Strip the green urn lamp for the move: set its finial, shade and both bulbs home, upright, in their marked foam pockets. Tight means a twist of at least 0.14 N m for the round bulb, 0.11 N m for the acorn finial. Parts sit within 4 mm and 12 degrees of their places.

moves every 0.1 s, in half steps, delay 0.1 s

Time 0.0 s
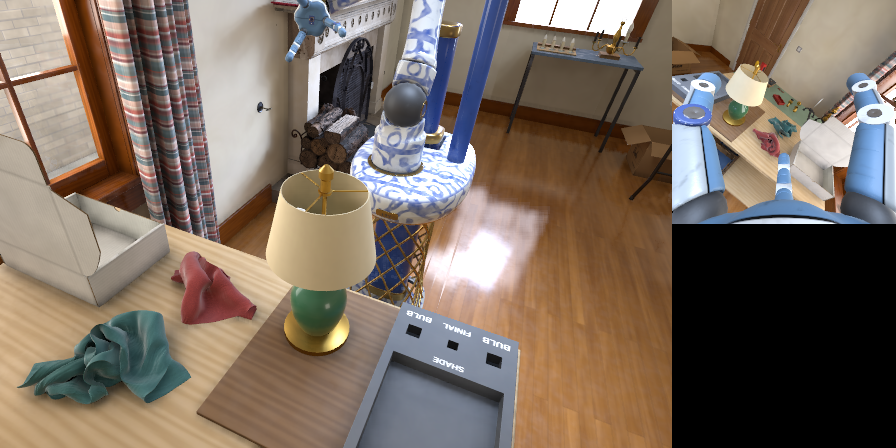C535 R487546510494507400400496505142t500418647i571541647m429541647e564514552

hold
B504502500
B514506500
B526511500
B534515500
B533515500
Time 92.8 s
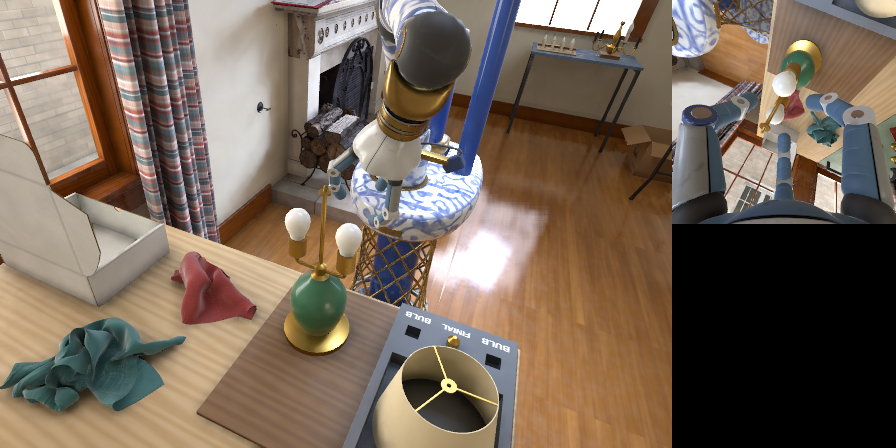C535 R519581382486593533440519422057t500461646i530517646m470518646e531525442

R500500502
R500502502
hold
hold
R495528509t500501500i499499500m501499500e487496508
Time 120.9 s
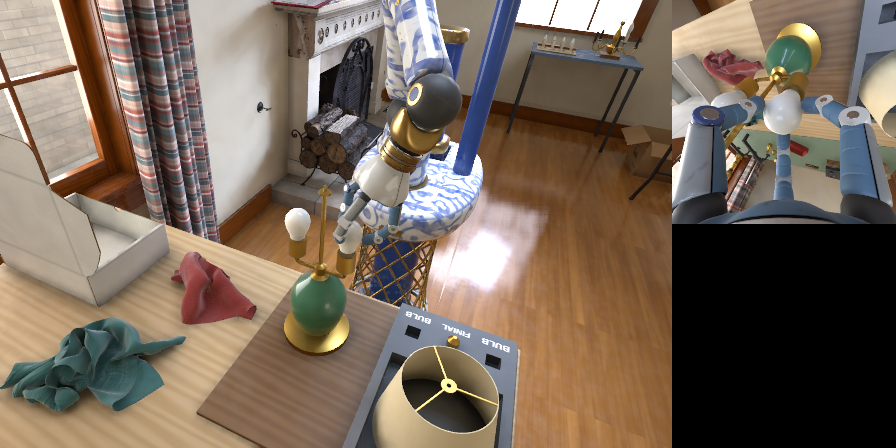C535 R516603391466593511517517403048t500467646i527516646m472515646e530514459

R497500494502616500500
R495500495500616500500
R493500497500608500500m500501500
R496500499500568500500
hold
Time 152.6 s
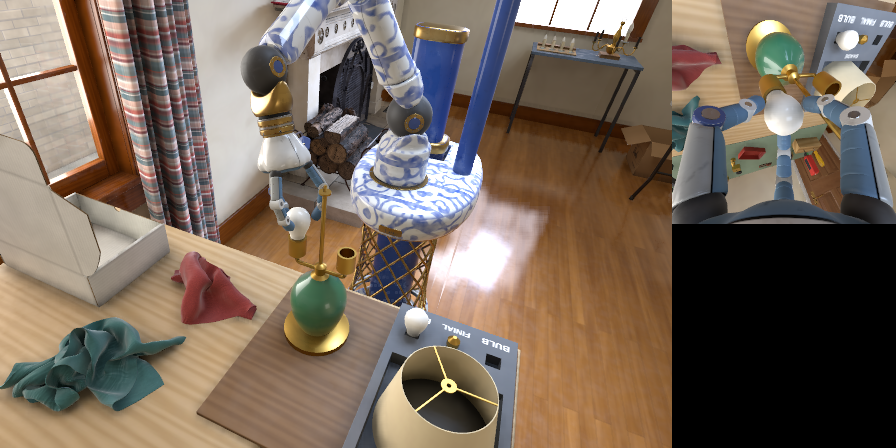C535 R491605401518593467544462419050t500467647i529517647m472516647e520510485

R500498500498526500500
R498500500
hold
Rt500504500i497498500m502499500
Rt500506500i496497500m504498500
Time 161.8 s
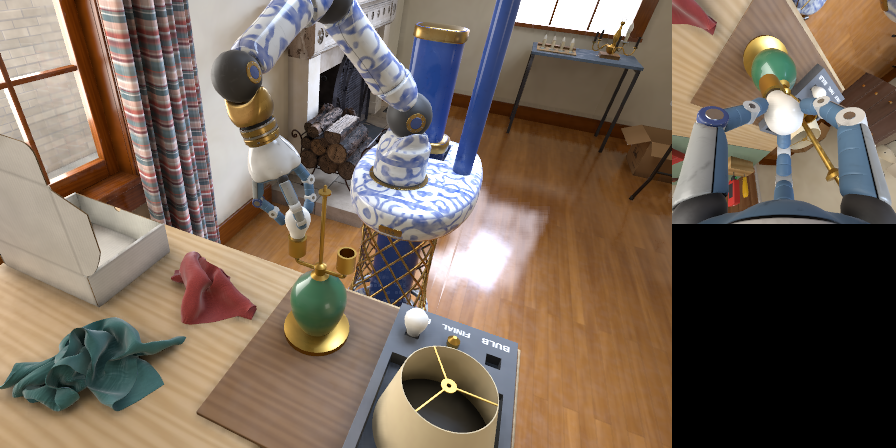C535 R491603400538593501592462507041t500471646i524515646m475514646e495530472

R503498493502432500500
R504498497500476500500
hold
hold
Rt500506498i492495497m507496497
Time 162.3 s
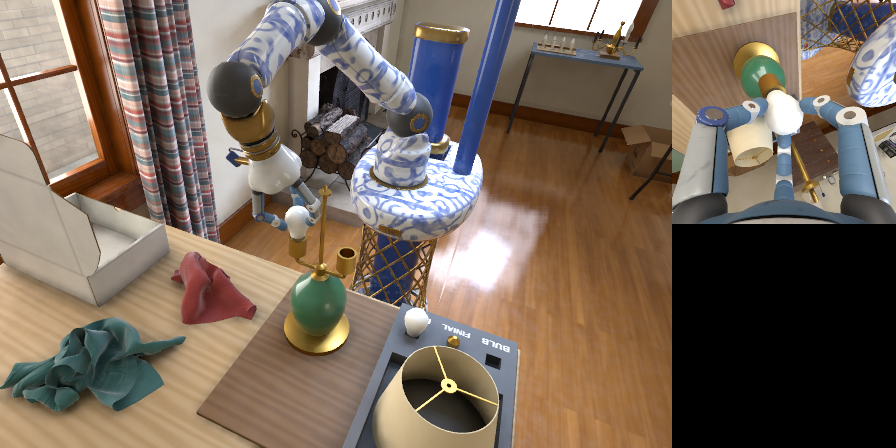C535 R492603400534593516582462543042t500471646i525514646m475514646e494533467

Rt500502499i497498499m502499499
Rt500499500i500501500m499500500
R500498500500510500500t500499500i501501500m499501500
R498500502500550500500t500499500i501501500m498501500
R499500506498592500500t500498500i502501500m498502500
R500498510498612500500i501501500m498501500
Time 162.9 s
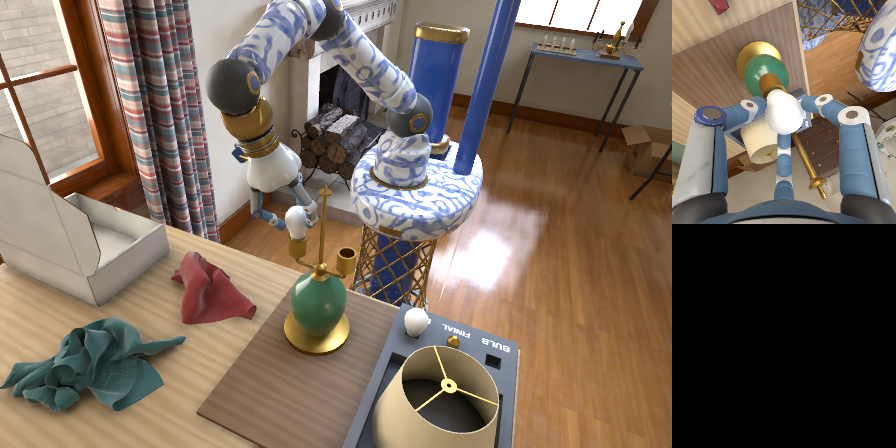C535 R492603400537593504592463511047t500468646i528515647m473516646e496529473

R499500508500616500500t500499500
R501500506500616500500i501501500
R503498506500616500500m499500500
R505498507498616500500t500499500
R505498505498608500500
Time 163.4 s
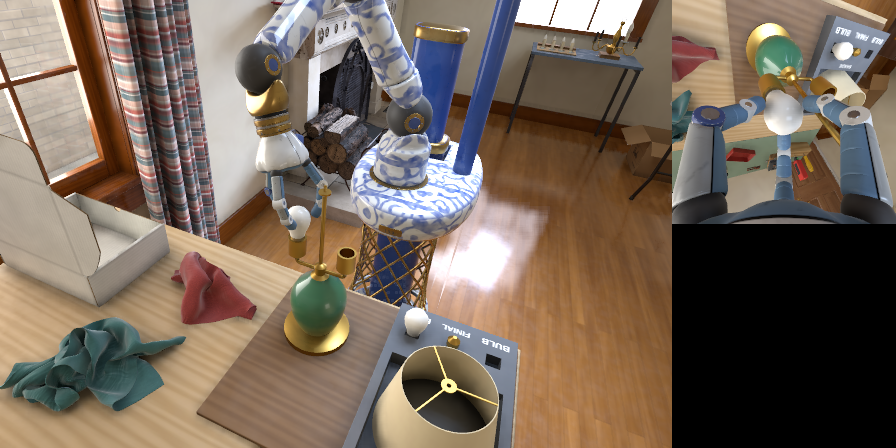C535 R492604401521593469552462424050t500467646i529516647m472516646e515512485

R502498502500568500500
R500500500500524500500
hold
hold
Rt500502500i497499500m502499500
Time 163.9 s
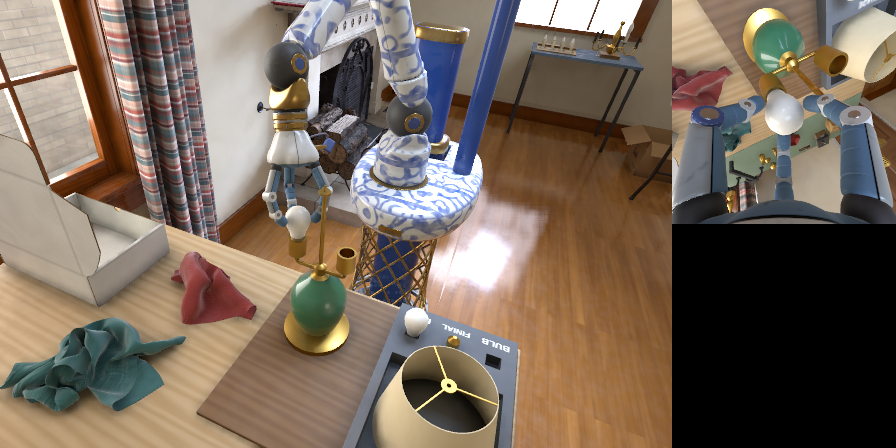C535 R492604401511592464527462412050t500467646i529516647m472516646e524509485

Rt500505500i495498500m504498500
R500498500500498500500i495497500
R500498500500490500500t500504500m504498500
R498500498500450500500t500502499i496497498m503498499e448522503
R495500497500408500500t500506497i492495496m507496497
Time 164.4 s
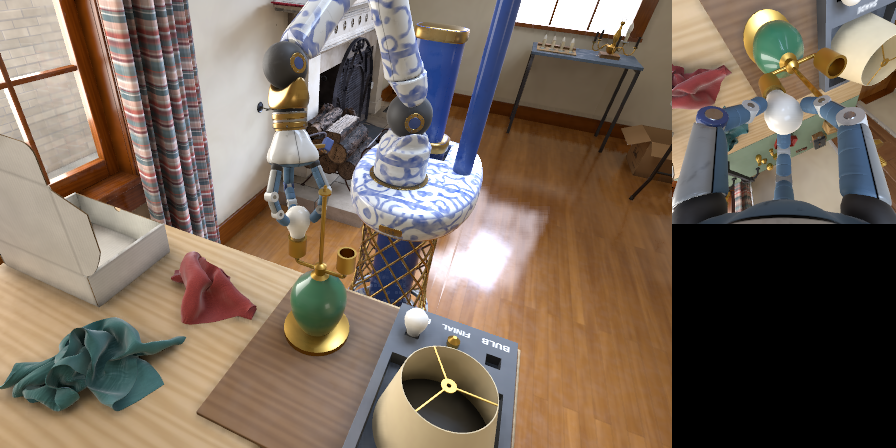C535 R492603401516593466541462417043t500470647i525514647m474514647e519511485

R493500495500388498500t500509497i490494496m511495496
R495500493500382500500
R497498492500384500500
R499498492500384500500
R501498492502384500500
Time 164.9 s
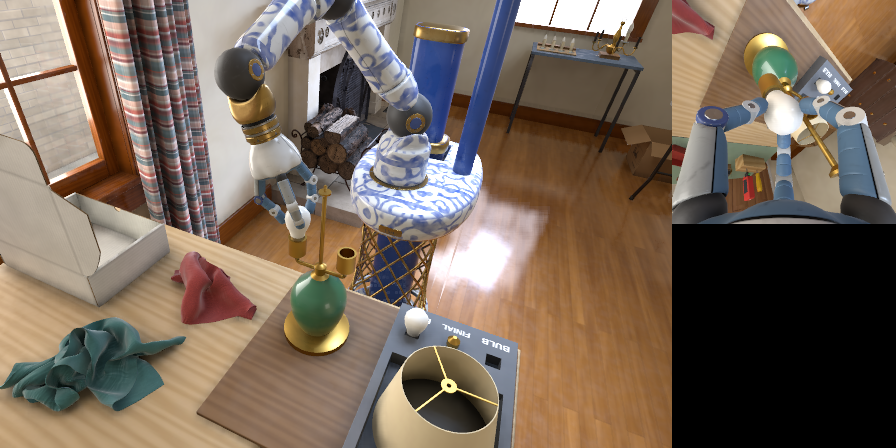C535 R491603401538592497592462496041t500471646i524514646m475514646e497527476

R503498491502392500500
R503498493500430500500
hold
hold
hold
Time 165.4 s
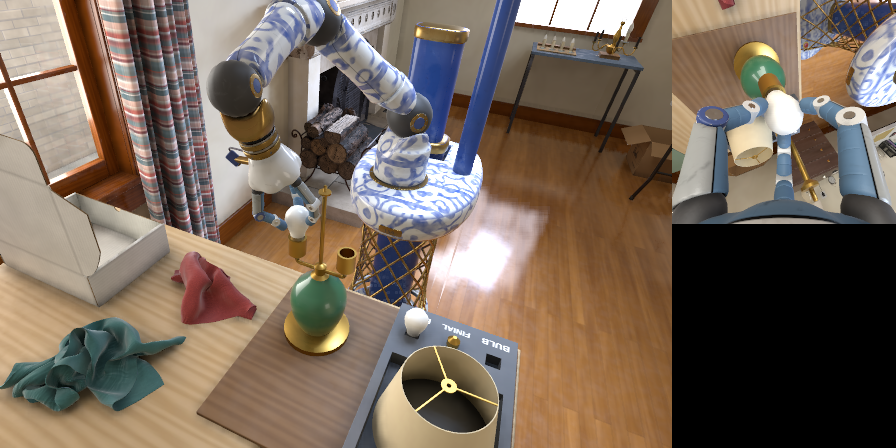C535 R492603400534593516582462542042t500471646i525514647m475515646e494534467

Rt500503499i495497498m505497498
Rt500499500i499500500m500499500
Ri501501500m499500500
R500500500500510500500t500499500i501501500m498501500
R501500504500550500500t500498500i501501500m498501500
R499500506500592500500i501501500m498501500
R499500508498612500500
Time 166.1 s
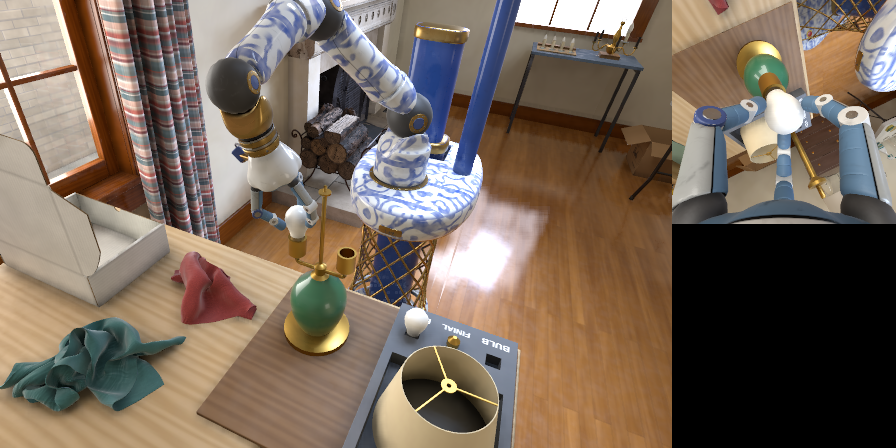C535 R492603400537593504592462511047t500468646i527516647m473516646e496529472

R499500508498616500500i502501500m499501500
R501498508500618500500
R503498508500618500500t500499500m499501500
R505498505500616500500
R505498503500608500500
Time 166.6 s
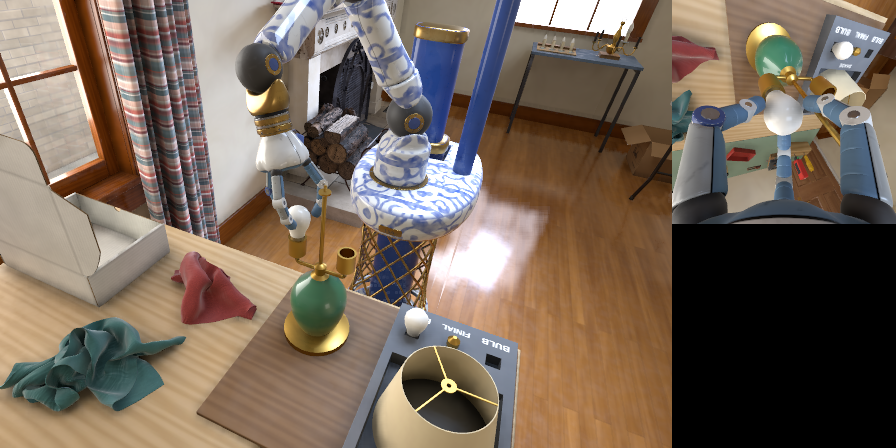C535 R492603401518593467544462418051t500467646i529516647m471517646e515512485

R502498502498566500500
R500500500498524500500
R498500500
hold
hold
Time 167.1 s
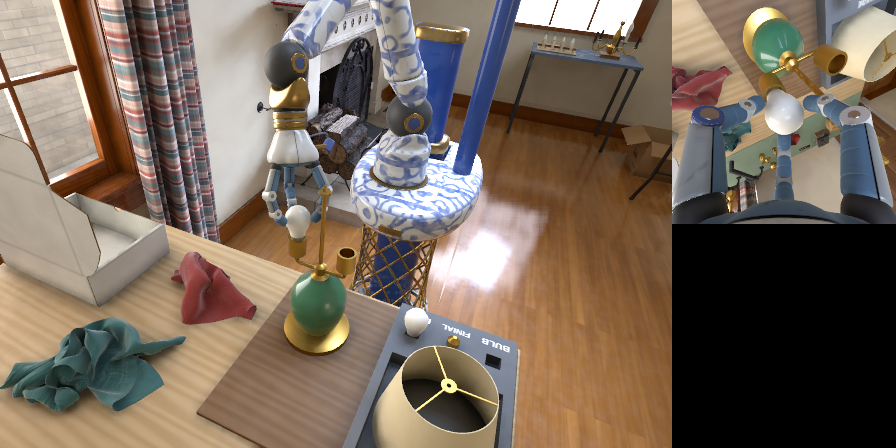C535 R492603401511592463527462412051t500467646i529516647m471517646e524509485

hold
Rt500505500i495497500m504497500
hold
R500500500502498500500t500505500i495497500
R500500500502490500500t500501500i497499499
R498500498500450500500t500504498i493496497m505497498e448522503
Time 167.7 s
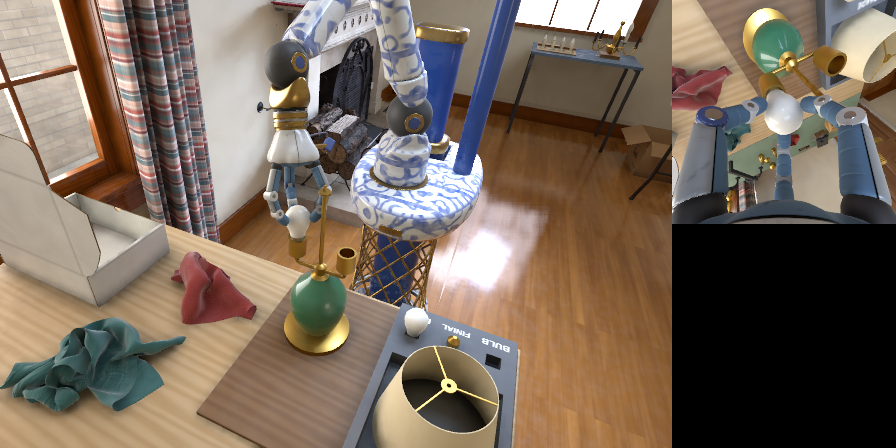C535 R492603401512593464528462412044t500470647i526515647m474515647e523509485

R495500497500408500500t500508497i489493495m510495496
R493500495500388498500t500509497i491493496m512496496
R495500493500384500500
R497500492500384500500m510496496
R499500492500384500500i490494496
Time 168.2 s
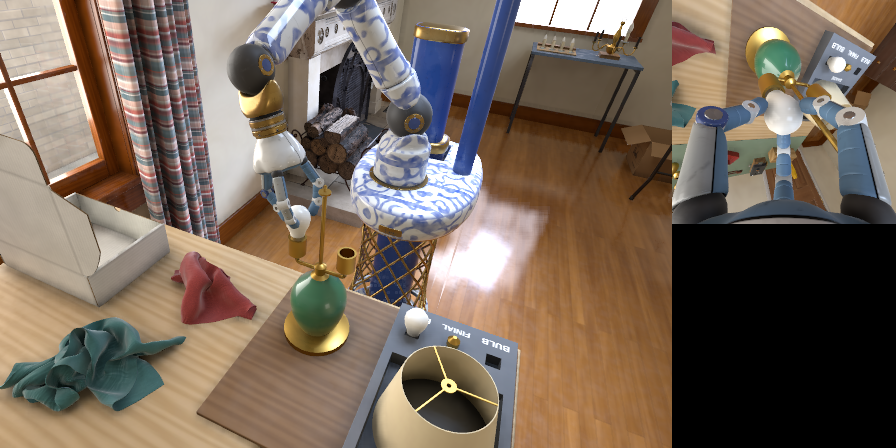C535 R491603401535593486586462466042t500471646i525514646m475514646e500524479

R501498492500384500500
R503498493500392500500
R503498495500432500500
R502498498500474500500
hold
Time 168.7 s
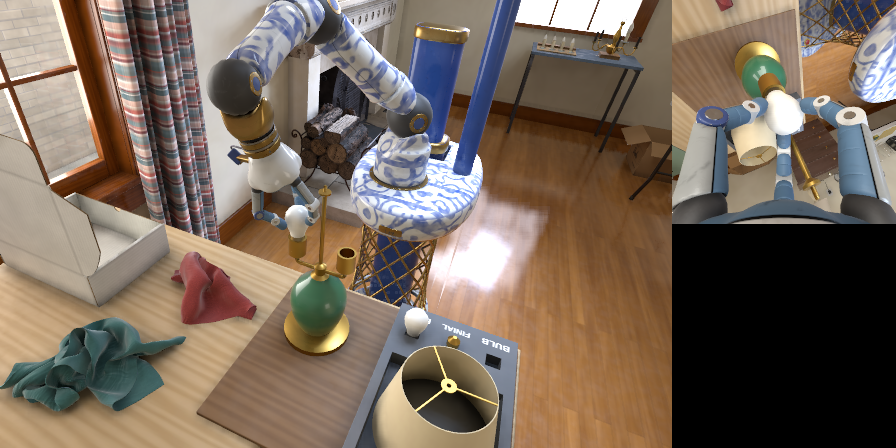C535 R492603400534593516582463542042t500471646i525514647m475514646e494534467

hold
Rt500506498i493495497m507496498
Rt500502499i497498499m502499499
R502498500500502500500t500499500i500501500m499500500
R500500500500510500500t500499500i501501500m499501500
R498500502500550500500t500498500i501501500m498501500
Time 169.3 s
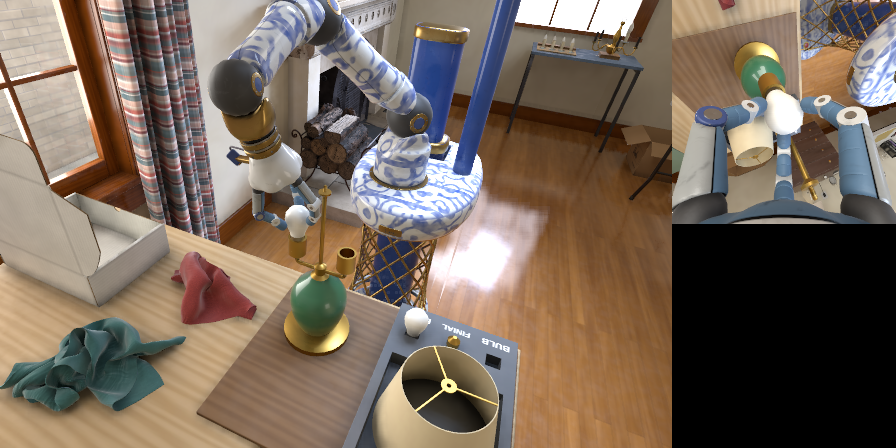C535 R492603400534593515584463540045t500469646i526515647m474515646e494533467

R499500506500592500500t500498500i502501500m498501500
R500500510498612500500
R501500508498616500500i501501500
R501498508500616500500i501501500m499501500
R503498506500616500500t500499500
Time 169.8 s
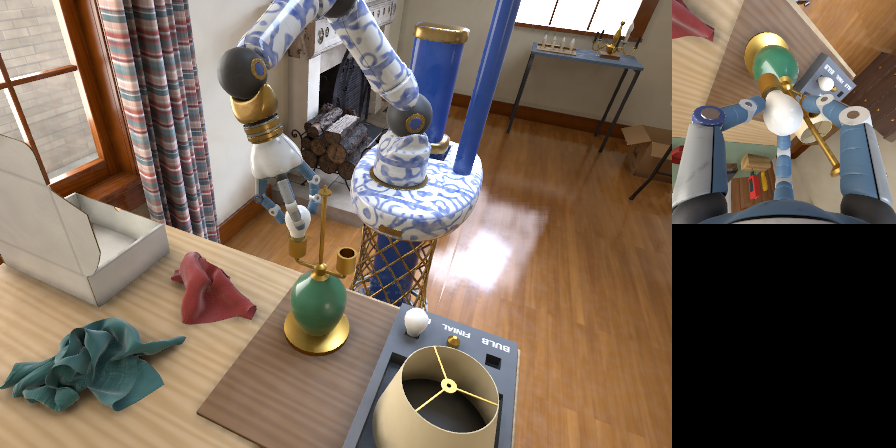C535 R492603401530593478574463444049t500467646i528517647m472516646e505519482

R505498505498616500500
R505498503498608500500
R501498504500568500500
R500500500500524500500
hold
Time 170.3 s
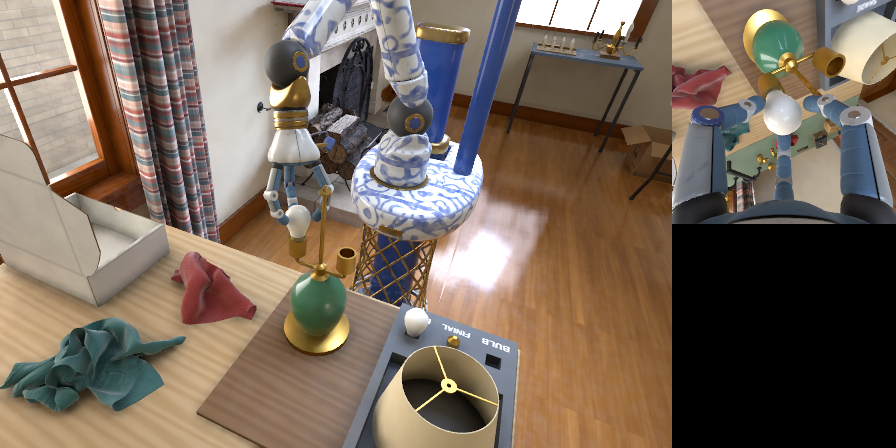C535 R492603401511593464527462411050t500467646i529517647m472516646e524509485

hold
hold
hold
Rt500504500i495497499m503498500
hold
R500500500500498500500t500504500i496497500m503498500
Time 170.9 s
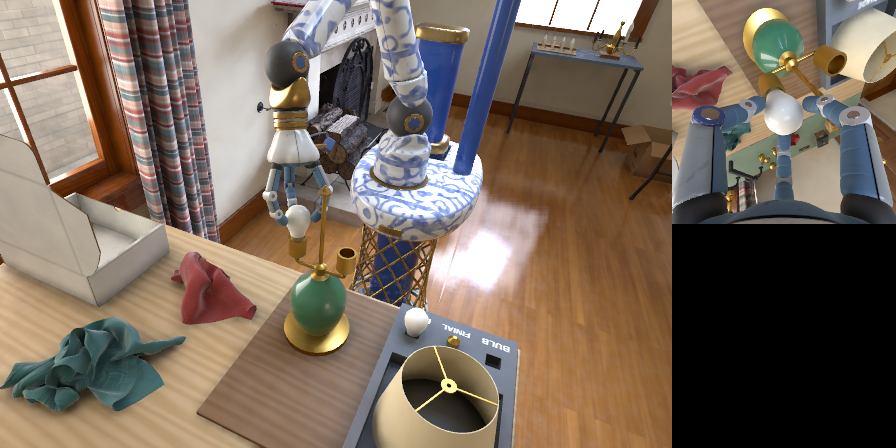C535 R492603401511593464527462412045t500469647i526515646m473515646e523509485

R500500500500490500500t500501500i500499500m500500501
R498498498500450500500t500504499i496497499m504498499e448522503
R495500497500408500500t500507498i491495497m508496497
R493500495500388498500t500509497i490494496m512494496
R495500493500384500500m510495496
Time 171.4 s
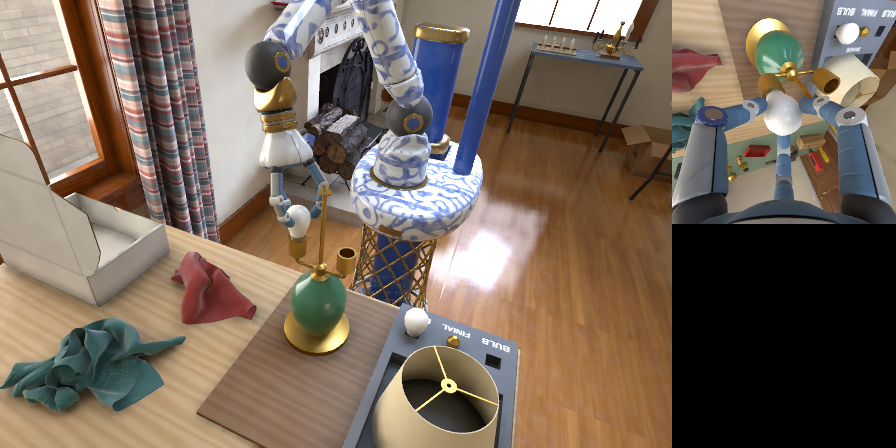C535 R492603401531592479577462449042t500471646i524514646m475514646e508517484

R497500492500382500500i490494496
R499498492500384500500
R501498492502384500500
R503498491502392500500
R503498493500430500500
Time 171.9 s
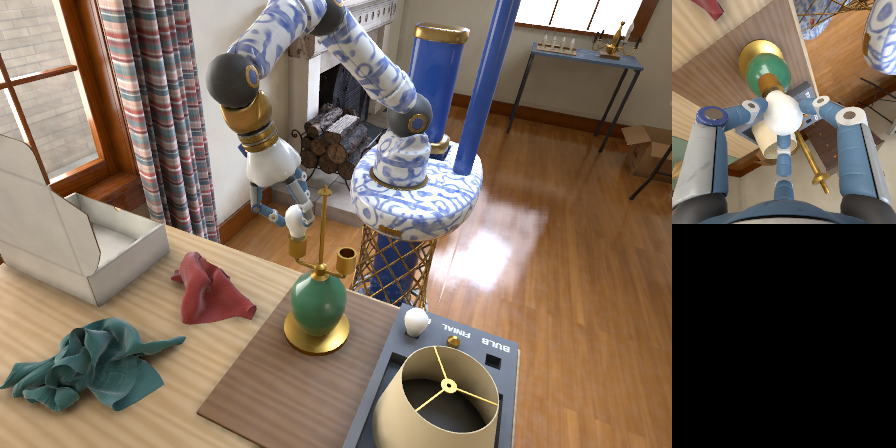C535 R492603400536593513587462533042t500471646i524514646m475515646e494533469

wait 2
R502498498500500500500
Rt500505498i492496497m507496497
Rt500502499i497499499m502499499
R502498498500502500500t500499500i501500500m499500500
Rt500499500i501501500m499501500
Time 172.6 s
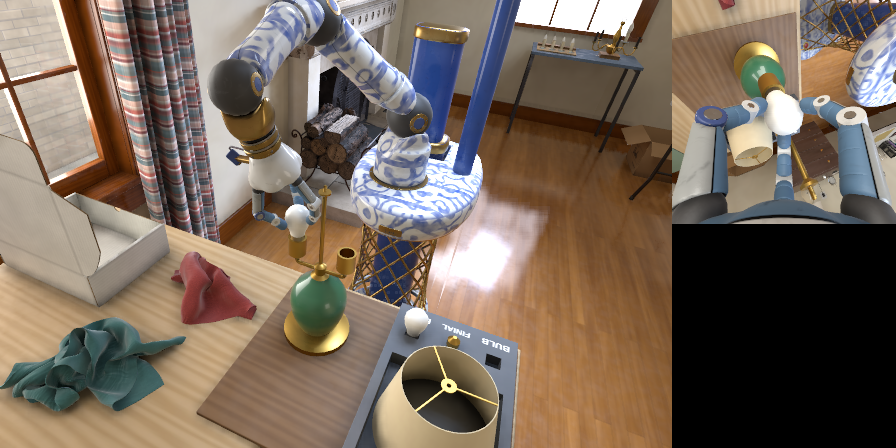C535 R492603400534593516583463542044t500469646i526514646m474515646e494534467

R500500500500510500500t500498500i501501500m498501500
R499500504500548500500t500498500i501501500
R499500508500592500500
R499500508498612500500
R499500508498616500500i501501500
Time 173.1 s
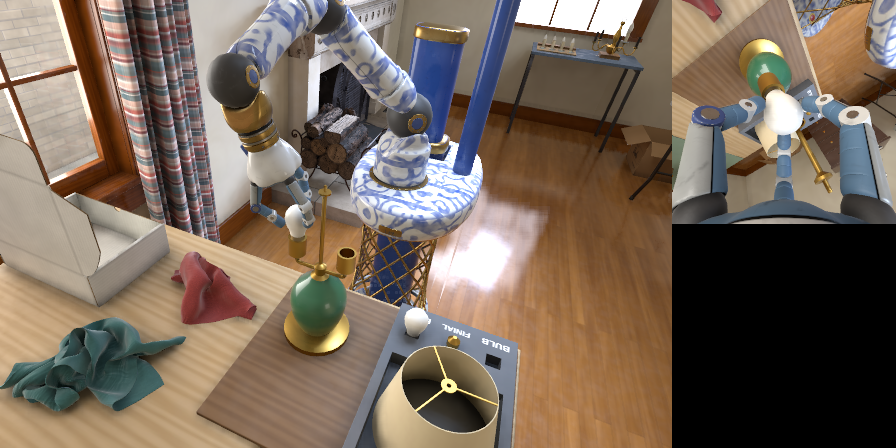C535 R492603400537593496592462491048t500467646i528516647m473516646e498526476

R501498508500616500500m499501500
R503498508500618500500
R505498505500616500500t500499500
R505498503500610500500
R502498502498568500500
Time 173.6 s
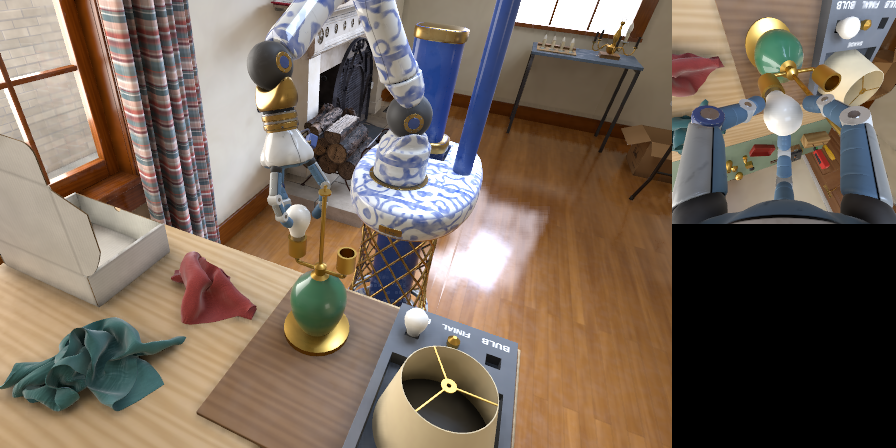C535 R492603401515593466536462415050t500467646i529516647m472517646e520510485

R500500500498524500500m499500500
hold
hold
Rt500502500i497499500m502499500
Rt500504500i496498500m503498500
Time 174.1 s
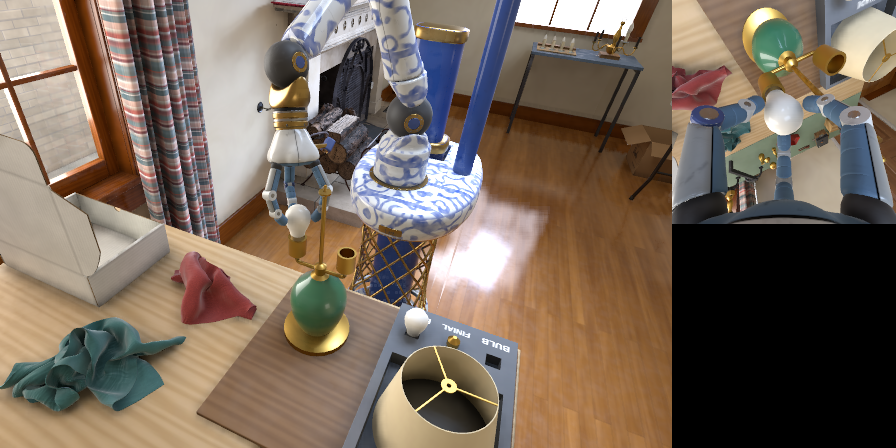C535 R492603401511592463527462412050t500467646i528516647m471517646e523509486

Rt500504500i496497500m503498500
R500500500500490500500t500504500i497498500m503498500
R498500500502450500500t500501500i498499499m501500500e446522503
R495500497502408500500t500504499i495497498m504498499
R493502495500388500500t500507498i491495497m510496497
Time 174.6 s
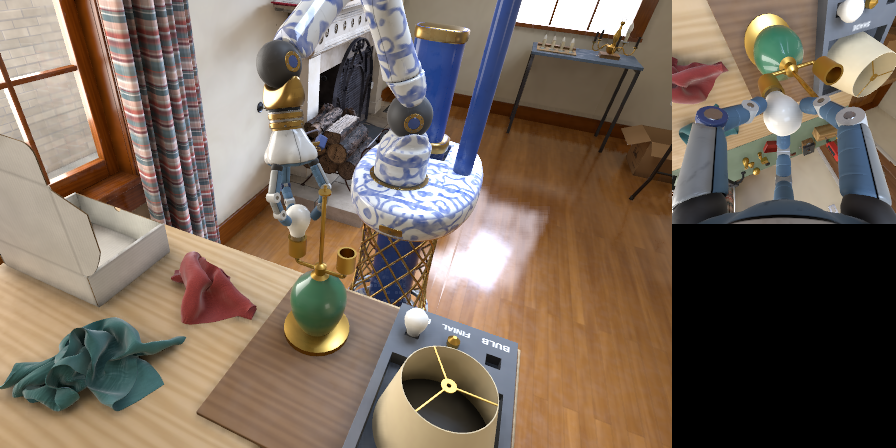C535 R492603401523593470556462426044t500470647i525514646m473515646e513513486

R497500492500384500500t500508497i489494496m511494496
R499500492500382500500
R499500492500382498500i490494496m510495496
R501500492500384500500
R503498491500392500500
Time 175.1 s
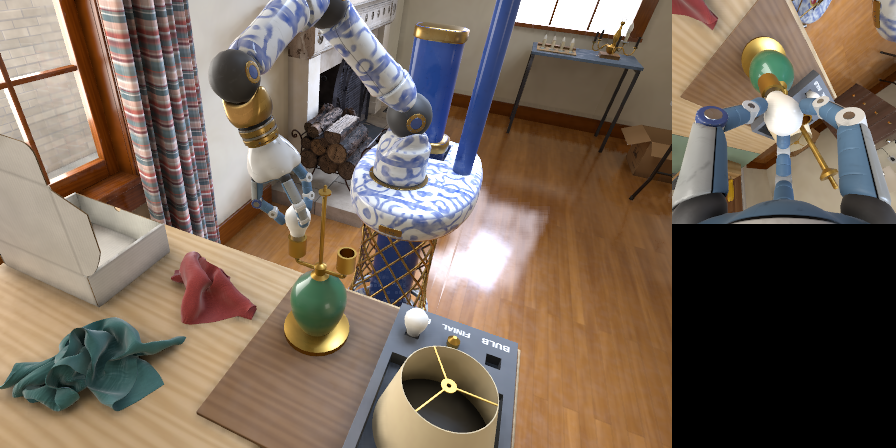C535 R491603400537593505591462516041t500471646i524514646m474514646e495530473

R503498493500432500500
R503500495500474500500
hold
hold
R502498500500502500500t500505499i492495497m507497498
Rt500502499i497498499m503499499
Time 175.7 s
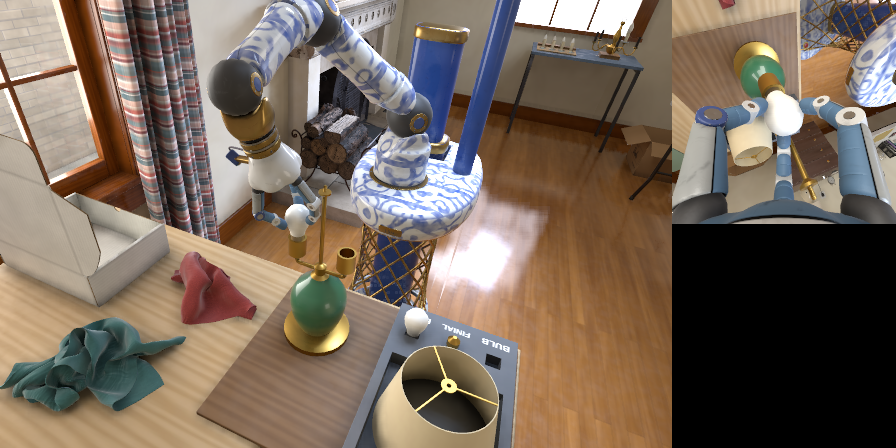C535 R492603400534593516582462543041t500471646i524514646m475514646e493534467

R502500498500502500500t500499500i500501500m499500500
R502500500500510500500t500499500i501501500m499501500
R500500502500550500500t500498500i501501500m498501500
R499500506500592500500i501501500
R499500508498612500500
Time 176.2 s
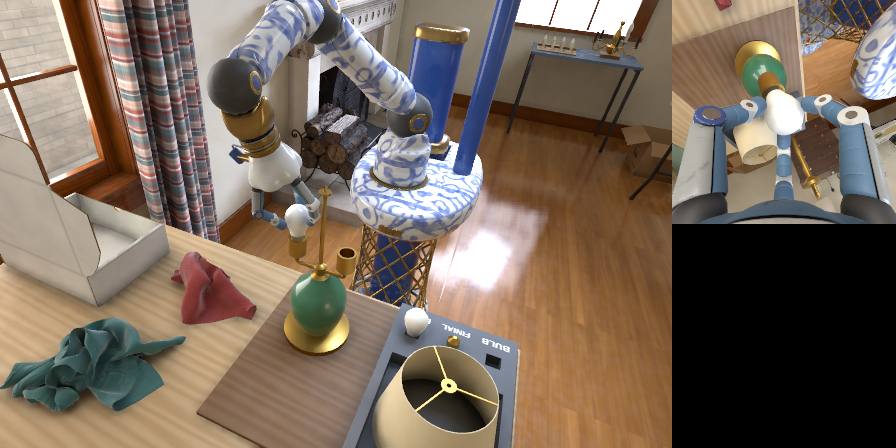C535 R492603400537593508590462521046t500468646i527515647m473515646e495530473

R499500508500616500500
R501498508500616500500i502501500
R503498508500616500500m499501500
R505498507500618500500t500499501
R505498503500608500500
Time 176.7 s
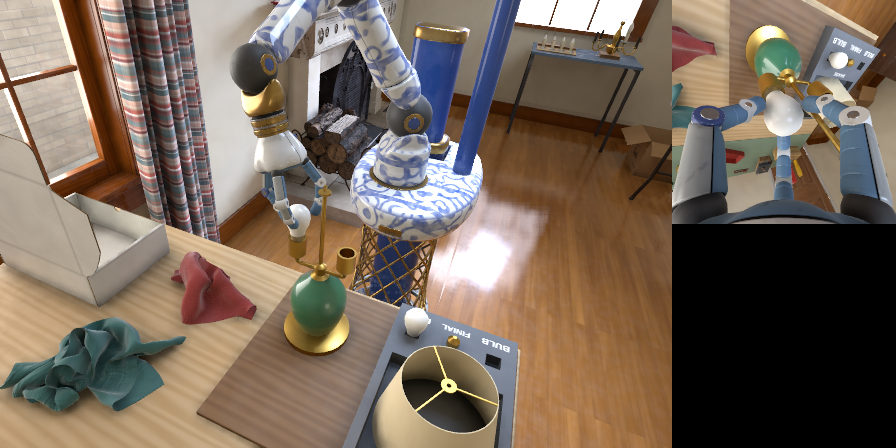C535 R492603401525593472560462430049t500468646i529516647m472516646e515513485

R502498502498568500500m499501501
hold
hold
hold
R500500500t500504500i497499500m503498500
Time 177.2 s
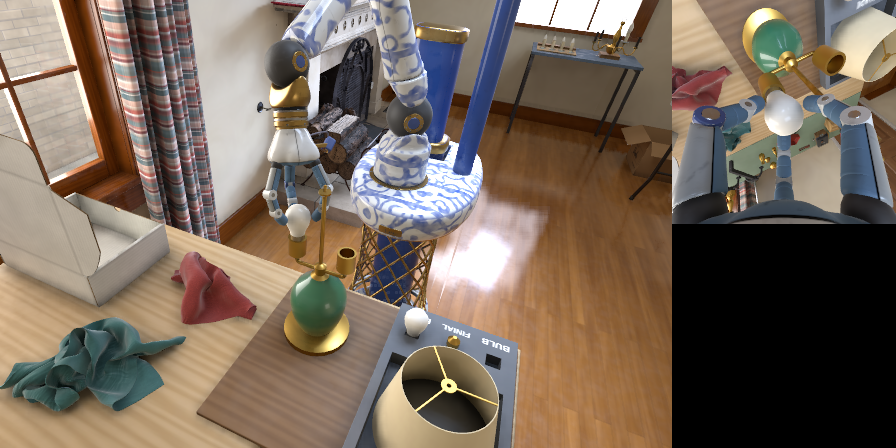C535 R492603401511592463527462412051t500467647i529517647m471517647e523509486

R500502498t500506500i495497500m505497500
Rm505497500
R500502498502490500500t500502499i498499499m503498499
R498502498502450500500t500506497i494497497m506497497e445522501
R495502497500408500500t500509497i490494496m510495496
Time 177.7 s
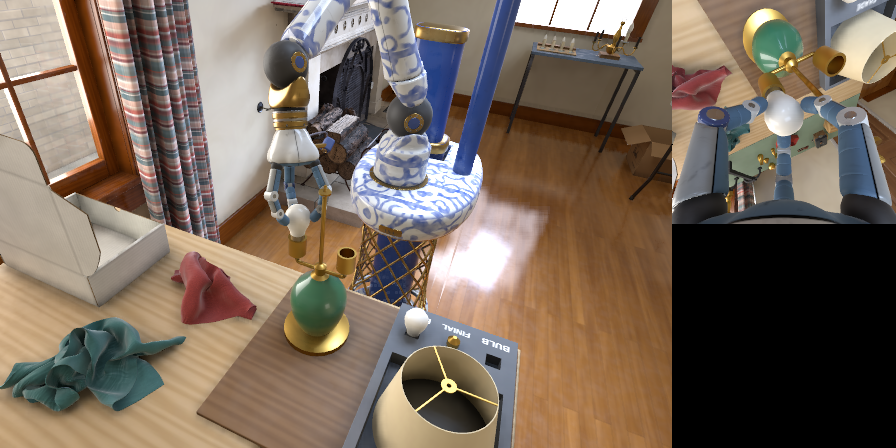C535 R492603401514593465534462414044t500470647i525515647m474514647e518511486

R493500495498388500500t500510497m511495496
R495498493500384500500i491494497
R497500492500384500500t500508497m510494496
R498500490500384498500
R501498492500382500500
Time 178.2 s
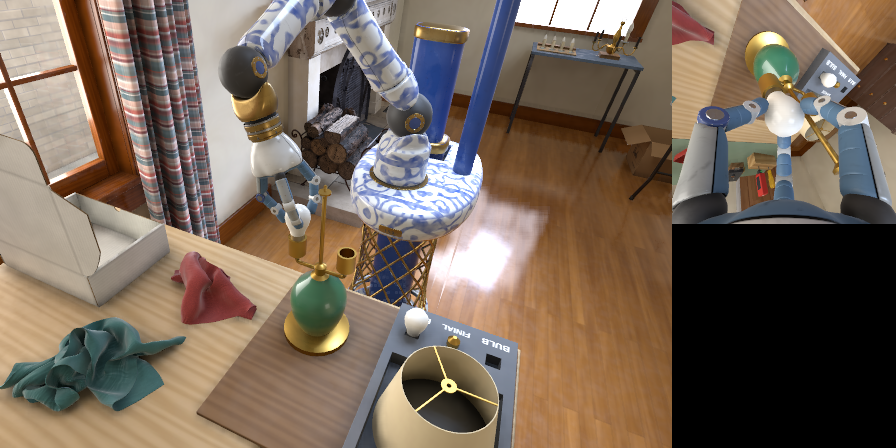C535 R491603401537593494591462486042t500472646i525515646m475515646e496527476

R503498491500392500500
R503498493500432500500
hold
hold
hold
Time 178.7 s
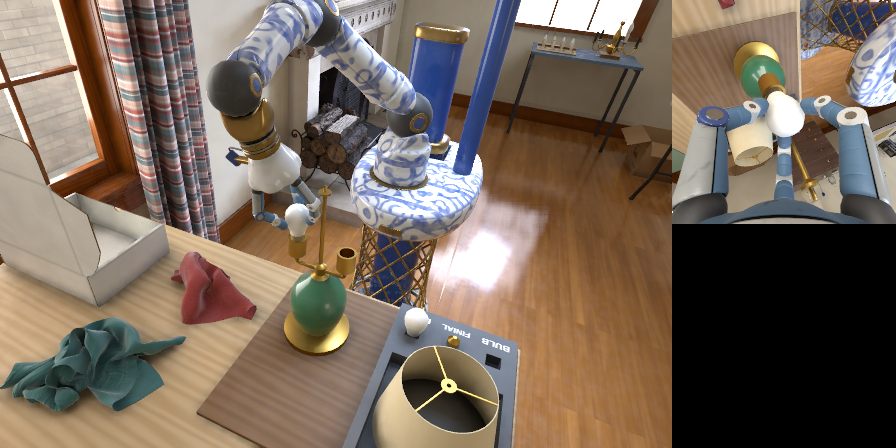C535 R492603400534593516582462543042t500471646i525515646m475515646e493534467

Rt500504499i495496498m505497498
Rt500499500i499500500m500499500
R502498498500502500500i501501500m499500500
R500498500500510500500t500499500i501501500m499501500
R498500502500548500500t500498500i501501500m498501500
R499500506500592500500i501501500
R500500510498614500500e529448572
